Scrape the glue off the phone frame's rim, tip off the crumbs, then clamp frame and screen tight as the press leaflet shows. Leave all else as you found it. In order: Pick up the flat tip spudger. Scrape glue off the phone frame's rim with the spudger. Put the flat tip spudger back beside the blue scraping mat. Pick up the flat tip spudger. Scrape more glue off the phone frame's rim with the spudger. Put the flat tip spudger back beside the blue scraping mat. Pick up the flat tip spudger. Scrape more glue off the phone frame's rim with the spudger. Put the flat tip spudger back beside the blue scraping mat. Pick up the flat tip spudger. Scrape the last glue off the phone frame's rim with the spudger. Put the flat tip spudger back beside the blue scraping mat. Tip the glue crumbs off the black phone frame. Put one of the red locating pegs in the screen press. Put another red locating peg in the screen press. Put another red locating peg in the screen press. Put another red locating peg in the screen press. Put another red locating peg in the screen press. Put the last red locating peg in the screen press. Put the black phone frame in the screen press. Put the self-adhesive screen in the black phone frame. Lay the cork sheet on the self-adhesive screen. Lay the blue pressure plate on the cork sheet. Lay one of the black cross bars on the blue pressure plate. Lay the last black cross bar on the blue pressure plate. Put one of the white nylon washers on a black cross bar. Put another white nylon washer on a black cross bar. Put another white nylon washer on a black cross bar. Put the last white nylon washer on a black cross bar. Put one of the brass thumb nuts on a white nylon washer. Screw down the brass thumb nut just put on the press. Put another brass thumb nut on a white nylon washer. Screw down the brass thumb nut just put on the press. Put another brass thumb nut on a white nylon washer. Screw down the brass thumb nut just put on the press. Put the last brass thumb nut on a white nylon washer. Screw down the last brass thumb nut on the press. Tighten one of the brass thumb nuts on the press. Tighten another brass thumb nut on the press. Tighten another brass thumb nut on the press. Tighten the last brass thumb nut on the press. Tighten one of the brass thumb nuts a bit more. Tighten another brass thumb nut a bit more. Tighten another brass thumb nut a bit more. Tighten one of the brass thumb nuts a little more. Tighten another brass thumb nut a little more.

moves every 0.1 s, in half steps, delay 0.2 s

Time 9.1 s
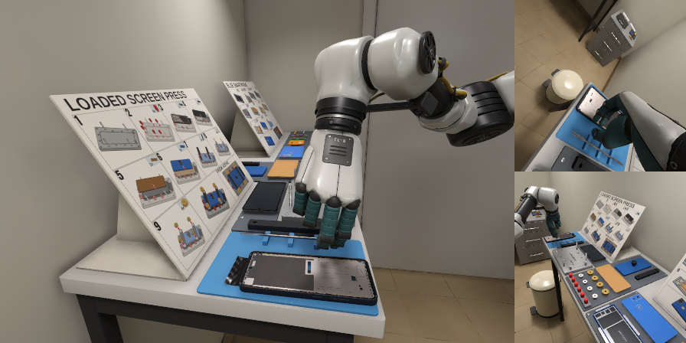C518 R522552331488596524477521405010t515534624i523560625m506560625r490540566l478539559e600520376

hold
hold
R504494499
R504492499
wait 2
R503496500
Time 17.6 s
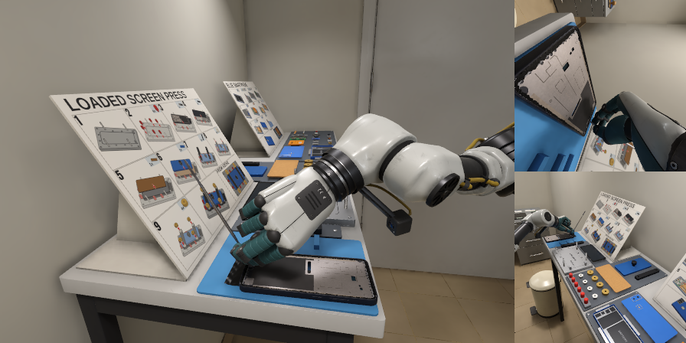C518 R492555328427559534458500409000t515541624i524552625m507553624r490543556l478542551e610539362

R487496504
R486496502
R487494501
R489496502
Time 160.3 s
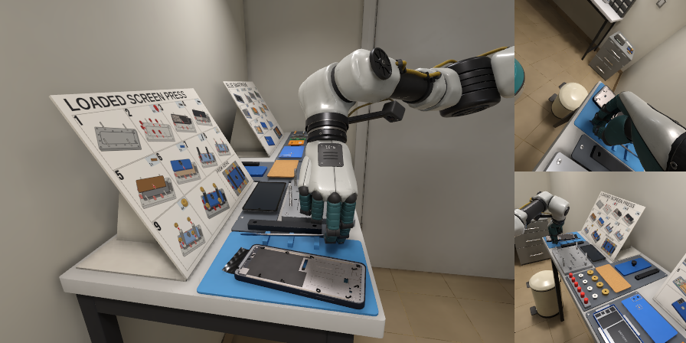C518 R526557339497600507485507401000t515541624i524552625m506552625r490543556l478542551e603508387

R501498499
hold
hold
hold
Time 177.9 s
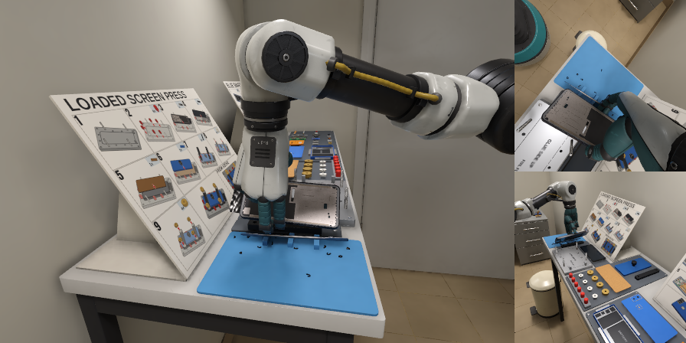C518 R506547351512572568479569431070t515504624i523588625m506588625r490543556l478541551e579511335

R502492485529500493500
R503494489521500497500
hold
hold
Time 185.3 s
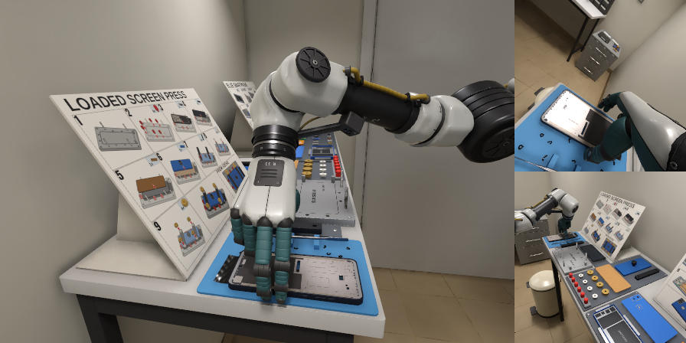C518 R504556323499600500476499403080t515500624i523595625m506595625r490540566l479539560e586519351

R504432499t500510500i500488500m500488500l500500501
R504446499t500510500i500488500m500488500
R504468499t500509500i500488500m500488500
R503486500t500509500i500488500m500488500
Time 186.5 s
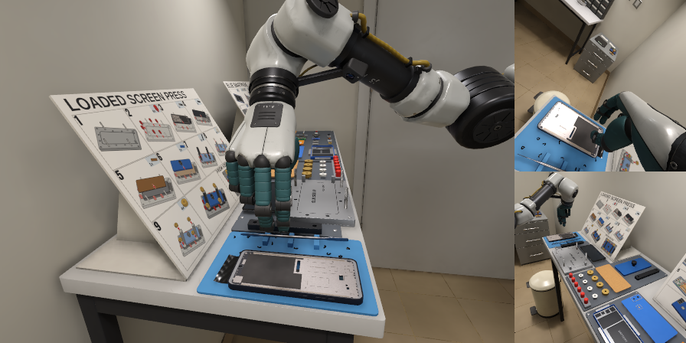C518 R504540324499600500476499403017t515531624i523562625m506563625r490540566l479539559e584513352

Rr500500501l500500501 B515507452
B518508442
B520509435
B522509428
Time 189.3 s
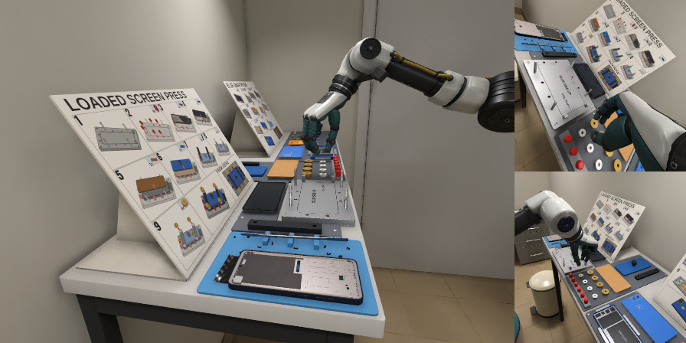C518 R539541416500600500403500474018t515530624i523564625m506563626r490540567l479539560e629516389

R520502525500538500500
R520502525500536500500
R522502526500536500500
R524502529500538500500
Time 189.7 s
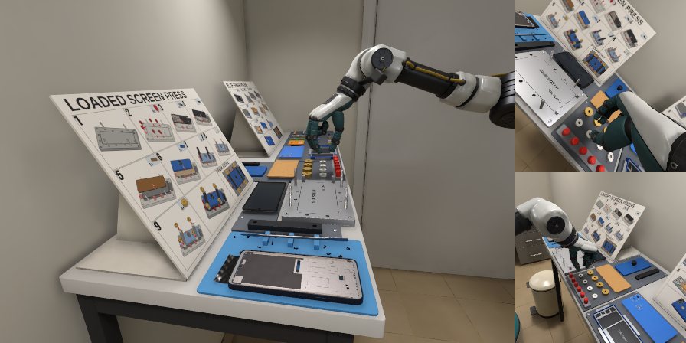C518 R543542421500600501400500501018t515530624i523564625m506563626r490540567l479539560e638515392

R525504534500538500500
R524506535500538500500
R525508534500538500500
R527506535500538500500
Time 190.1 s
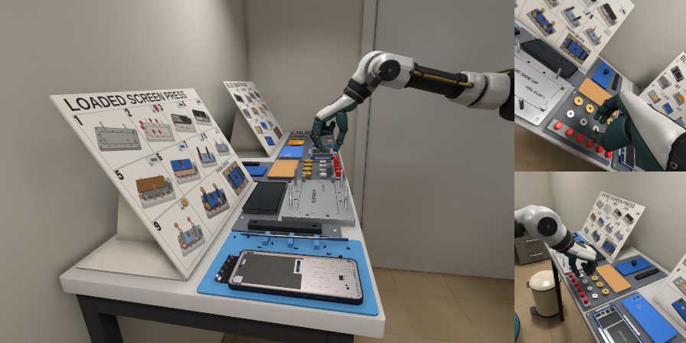C518 R547544428500600500404500528018t515530624i523564625m506563626r490540567l479539560e645513395

R527506535500538500500
R525506536500536500500
R527506535500536500500
R525506534500536500500
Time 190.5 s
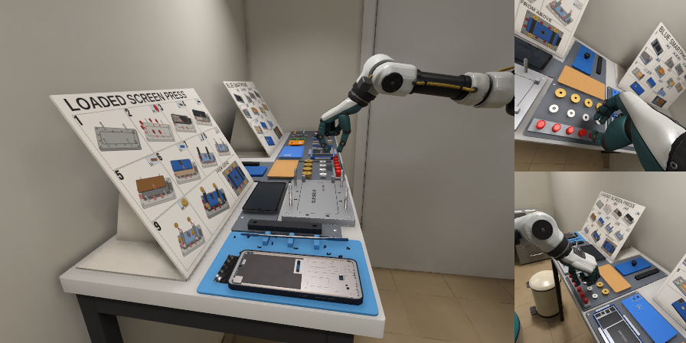C518 R552546436500600500415500553018t515530624i523564625m506563626r490540567l479539560e649511397

R520506525500528500500
R515506516500518500500
R510504507501510499500
R506500503501506499500
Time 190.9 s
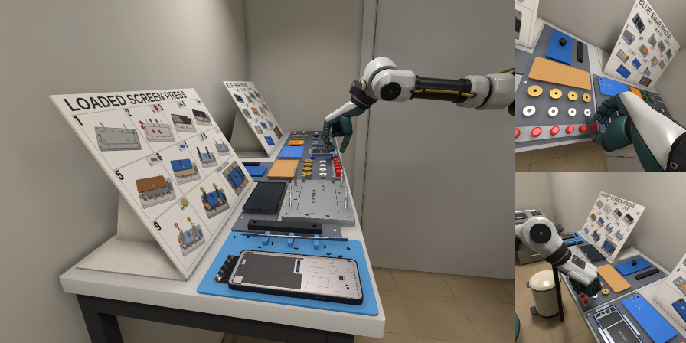C518 R557548442500600499429500570018t515530624i523564625m506563626r490540567l479539560e650512397

hold
hold
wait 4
R500512500
R499526501
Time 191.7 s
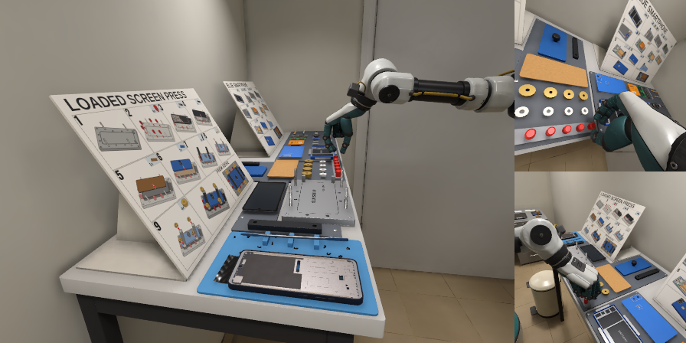C518 R557549444500600500432500573018t515530624i523564625m506563626r490540567l479539560e650513396

R499528499
R499514499
R501504499
R503498497
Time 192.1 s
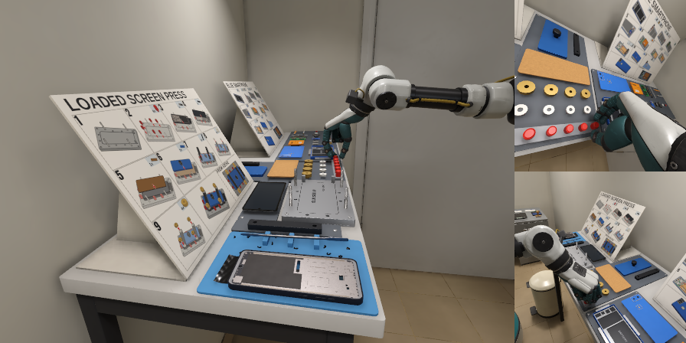C518 R557554444500600500432500573018t515530624i523564625m506563626r490540567l479539560e648516394

hold
Rt500506500i500495500m500494500
hold
R501496499i500495500m500494500
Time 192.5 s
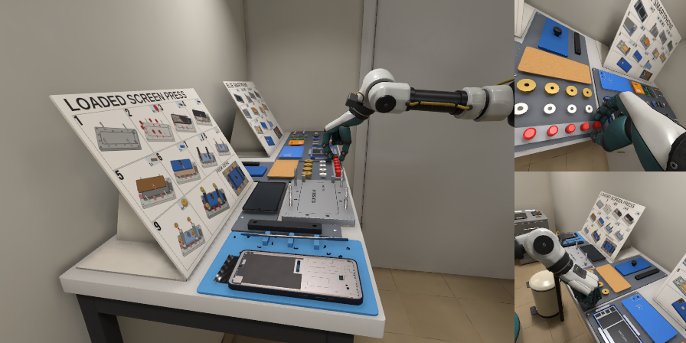C518 R557555444500600500432500573018t515530624i523564625m506563626r490540567l479539560e648517394

Rt500505500i500495500m500494500
Rt500500499i500495500m500499500
Rt500504498i500498499m500498498r500500499
Rt501510497i499497498m499495497r500500498l500500498
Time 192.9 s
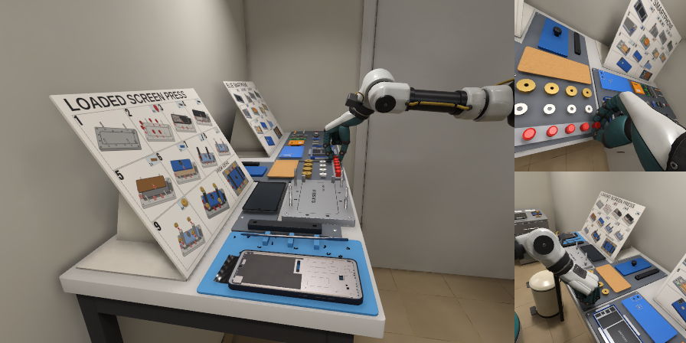C518 R557555444500600500432500573008t515535625i524559626m506557626r490540567l479539560e648517394

Rt501516495i499495497m499492496r500500497
Rt501512496i499495498m500494497r500500497l501500497
R503496497t501510497r500500497
Rm500495498r500500497l501501497
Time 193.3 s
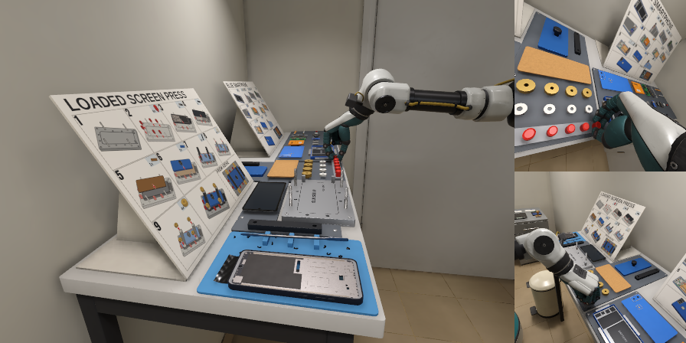C518 R557555444500600500432500573005t515537624i524558625m506556625r490540565l479539558e648517394

Rt500510497r500500497
hold
Rt500511496i498494498r500500497l500500498
Rm500494497l500500498
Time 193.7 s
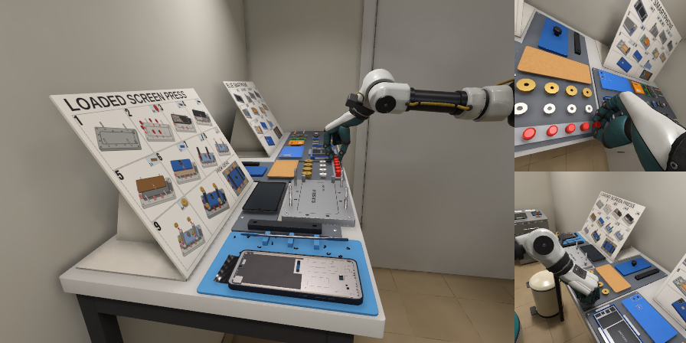C518 R557555444500600500432500573005t516537624i524558625m506556625r490540561l479540555e648517394

Rt501512496r500501497l500500498
R500480494i499493498l500501498
R498454489
R486446467500498503500t500513496m499493497r499501499l500501499
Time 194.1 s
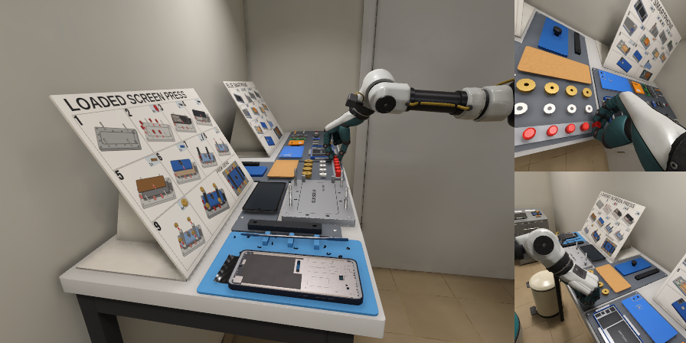C518 R557555444500600500432500573005t516537624i524558625m506556625r490540558l479540553e648517394

R470464432500494500500t501514495i498492497
R460484409500490500500r500502499
R455492400500490500500t501514495m500493497
R456494402500490500500
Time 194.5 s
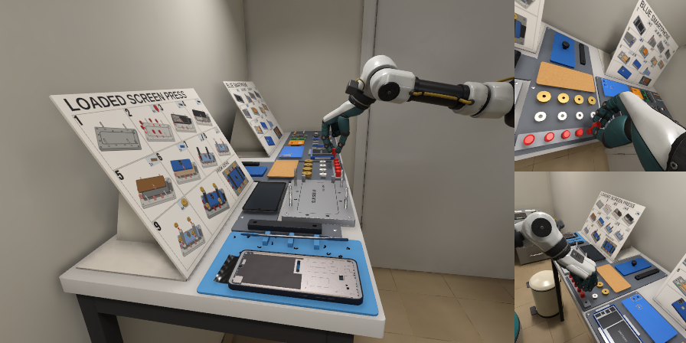C518 R552547435500600500430500571005t515537624i524558625m506556625r490541556l478541551e646517394

R455494400500490500500
R456494402500488500500
R456496402500488500500
R455494403500490500500
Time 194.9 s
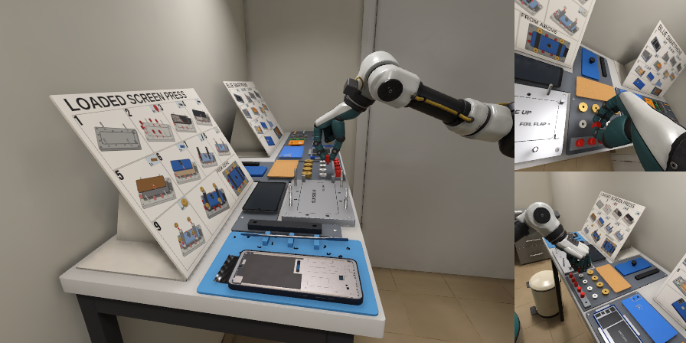C518 R543547415500600500425500566005t515537624i524558625m506556625r490543556l478541551e635529382

R452494403500490500500
R446496414500490500500
R435502435500488500500
R436510463500490500500
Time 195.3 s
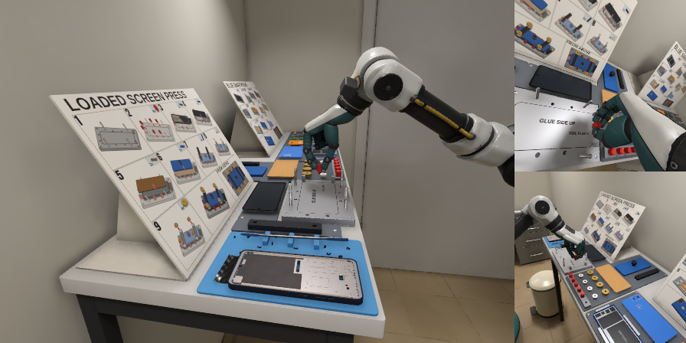C518 R532546395500600500420500560005t515537624i524558625m506556625r490543556l478541551e621538365

R457522488
R477522499500498500500
R491514502
hold
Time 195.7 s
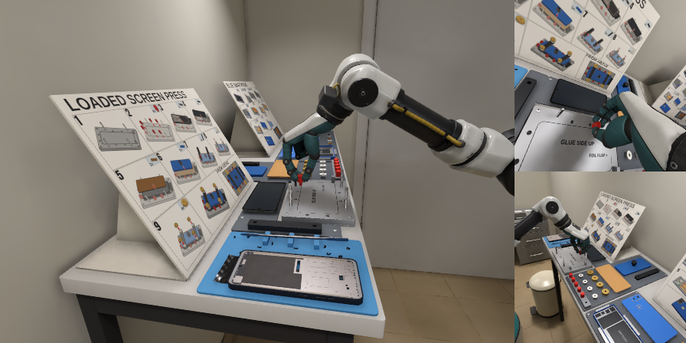C518 R521550388500600500417500555005t515537624i524558625m506556625r490543556l478541551e610537353

hold
hold
hold
hold
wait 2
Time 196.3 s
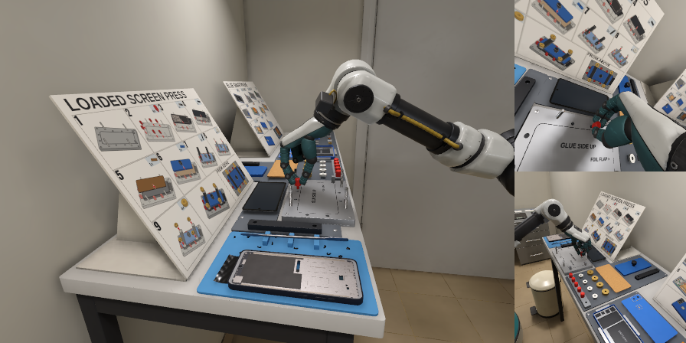C518 R520551389500600500417500555005t515537624i524558625m506556625r490543556l478541551e609537353

R501496499
R499498499
R499500499
R500502497
R500504497
R500504497
R503502497
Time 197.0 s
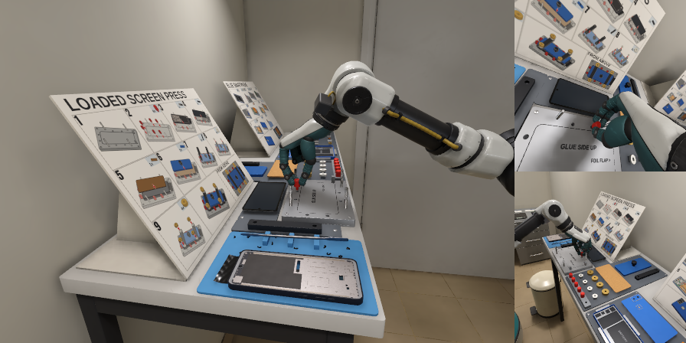C518 R520552389500600500417500555005t515537624i524558625m506556625r490543556l478541551e609537352

R503500497
hold
R501498499
R501500499
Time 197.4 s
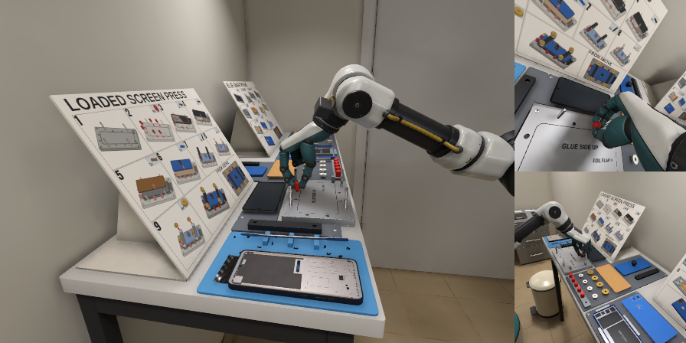C518 R520554389500600500417500555005t515537624i524558625m506556625r490543556l478541551e610538352

R501502499
R503502497
R503502497t500514495i498491497
Rt500507498i499495499m500497499
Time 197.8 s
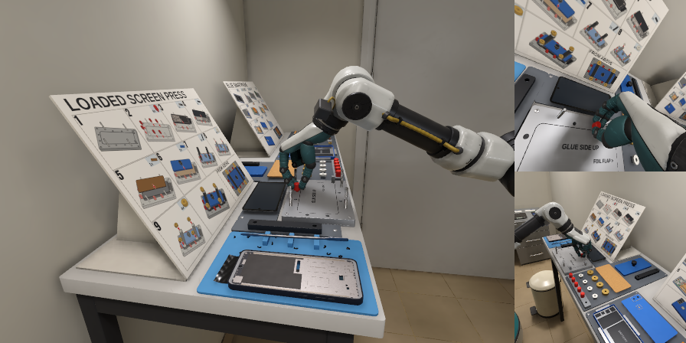C518 R520554389500600500417500555005t515537624i524558625m506556625r490543556l478541551e610538352

R501498499t501500500i501500500m500499500
Rt500498500i500502500m500502500
Rt500496500i500504500m500504500
Rt499495500i500506500m500508500r500499502l500499501
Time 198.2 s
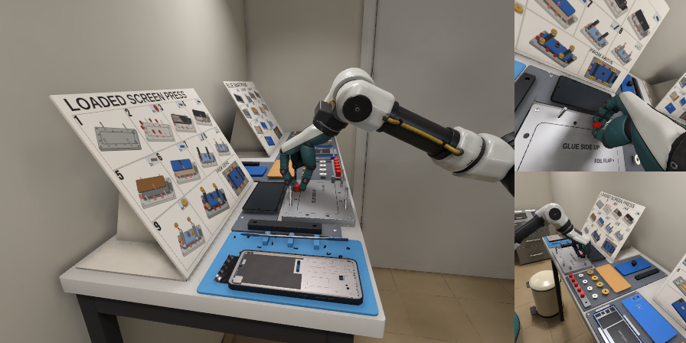C518 R520555389500600500417500555006t515536624i524558626m506556626r490543556l478541551e610538352

Rt499495500i500505500m500507500r500497504l500499504
Rt500497500i500502500m500504500r500498508l500499503
Rt500499500l501499506
Rm500499500r499499506
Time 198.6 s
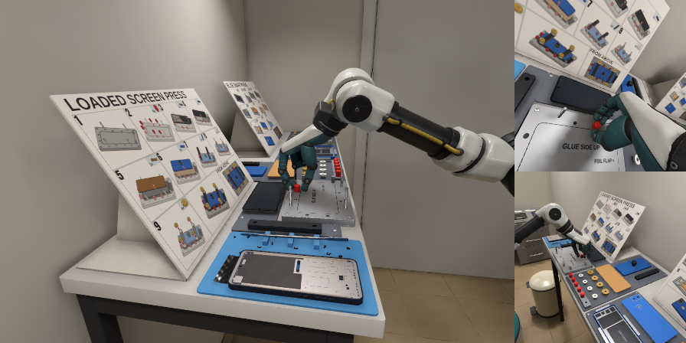C518 R520555389500600500417500555018t515531624i524564626m506563626r491541558l478541553e610538352

Rr499500507l500499504
Rr499501507
Rl500500501
R501496499r500501503
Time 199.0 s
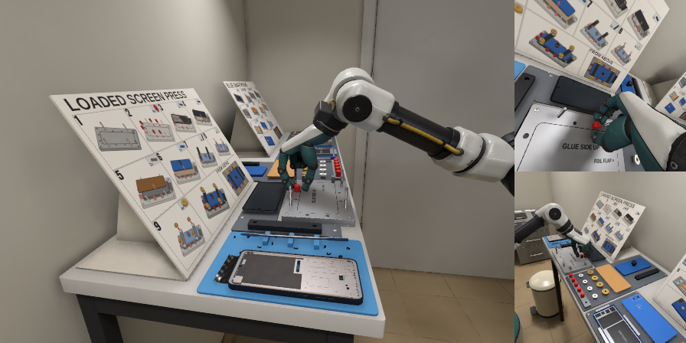C518 R520555389500600500417500555019t515530624i524564626m506564626r490539566l479539559e610538352

Rr500501501
Rr500502501
Rr500501499
Rr500499499
Rr501499498
R503488497r501499498
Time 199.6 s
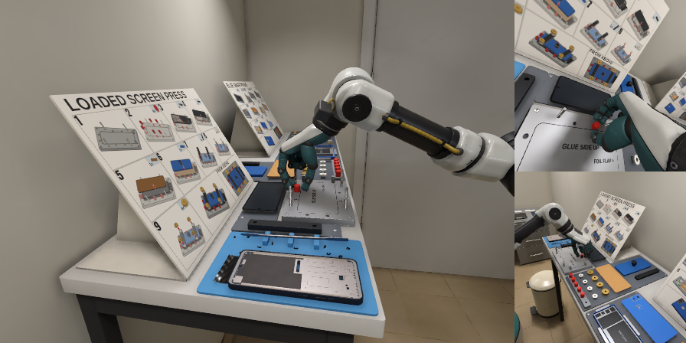C518 R520555389500600500417500555019t515530624i524564626m506564626r490541570l479539560e610538352

R503462497
R506434503r500500498
R519424521501502501500
R534434542500506500500r499500498
